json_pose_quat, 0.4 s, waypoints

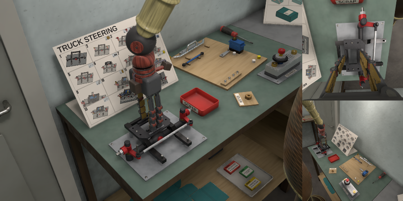R 468 393 959, 0 0 -100, -100 -9 0, 51. Base. Camera -200 773 1621, 68 -40 -61, -55 -83 -7
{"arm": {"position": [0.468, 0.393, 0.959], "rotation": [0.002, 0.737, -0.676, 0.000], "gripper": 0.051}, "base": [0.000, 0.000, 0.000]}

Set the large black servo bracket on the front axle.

{"arm": {"position": [0.467, 0.392, 0.959], "rotation": [0.003, 0.736, -0.677, 0.000], "gripper": 0.066}}
